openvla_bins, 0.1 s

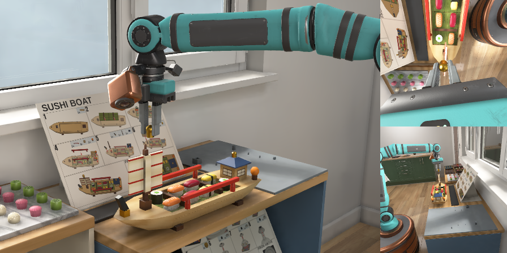R -94 7 1356, -2 97 26, 87 14 -47, 20. Camera 596, 2 -97 -25

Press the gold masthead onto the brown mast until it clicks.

127 129 127 128 128 128 1
